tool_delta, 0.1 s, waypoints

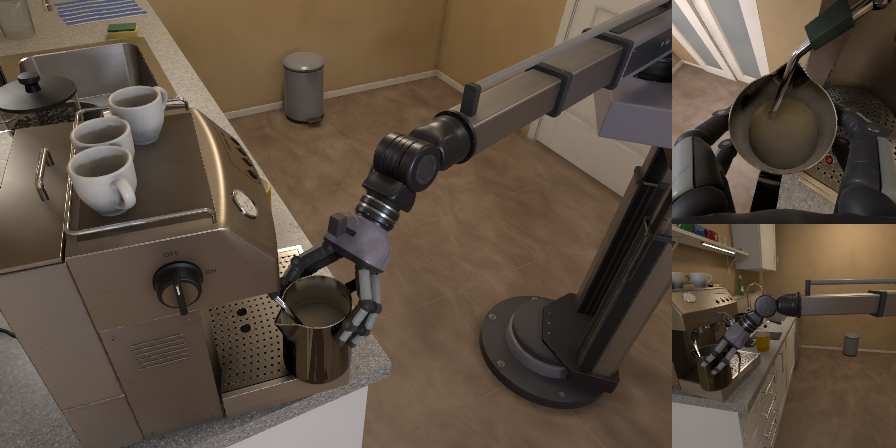R -14 563 470, -49 67 -56, -76 0 65, 90, tips 19 -54 147, 18 52 148, -18 54 148, -18 -55 147. Camera 708, 1 65 76, 100 -2 0

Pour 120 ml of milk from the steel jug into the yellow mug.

R500500499500500500483t500532496i500456492m500454493r500546493
